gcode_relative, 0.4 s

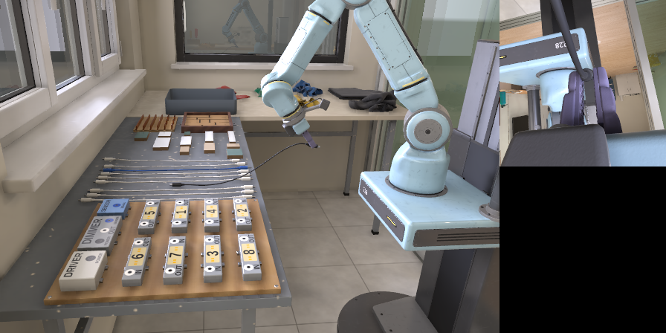R 341 -113 138, -59 0 -81, 1 -100 0, 10. Camera 641 968 500, -10 -92 -37, -99 10 2

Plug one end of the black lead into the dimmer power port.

G91 G1 X51.1 Y58.0 Z17.2 A0.0 B-14.4 C-1.0 S0.0
